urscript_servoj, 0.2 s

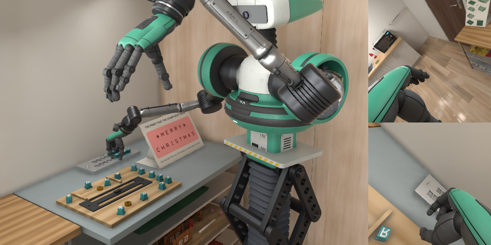R joints -37 44 35 104 24 -65 55, 283 -618 89, 0 1 -100, 48 -88 -1, 15, tips 15 26 124, 15 68 126, 6 43 74, -10 40 66, -21 39 60. L joints 98 38 -50 75 62 -103 26, 562 248 575, 0 0 -100, -100 0 0, 96, tips 15 12 123, 21 -106 124, 4 -106 125, -13 -107 122, -28 -104 102. Torso joints 423. Base. Camera 875 902 728, -51 -81 -29, -84 54 -3
servoj([-0.6520, 0.7613, 0.6135, 1.8172, 0.4167, -1.1261, 0.9611]) # right
rq_move(215) # right
set_thumb([0.015, 0.026, 0.124]) # right
set_index([0.015, 0.068, 0.126]) # right
set_middle([0.006, 0.043, 0.074]) # right
set_ring([-0.010, 0.040, 0.066]) # right
set_little([-0.021, 0.039, 0.060]) # right
servoj([1.7171, 0.6575, -0.8795, 1.3047, 1.0870, -1.7922, 0.4563]) # left
rq_move(0) # left
set_thumb([0.015, 0.012, 0.123]) # left
set_index([0.021, -0.106, 0.124]) # left
set_middle([0.004, -0.106, 0.125]) # left
set_ring([-0.013, -0.107, 0.122]) # left
set_little([-0.028, -0.104, 0.102]) # left
set_torso([0.423])
set_base([0.000, 0.000, 0.0000])

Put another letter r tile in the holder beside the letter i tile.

servoj([-0.6163, 0.7555, 0.5056, 1.9316, 0.3411, -1.1965, 1.0402]) # right
rq_move(214) # right
set_thumb([0.015, 0.025, 0.124]) # right
set_index([0.015, 0.067, 0.126]) # right
set_middle([0.006, 0.044, 0.074]) # right
set_base([0.000, 0.000, -0.0003])
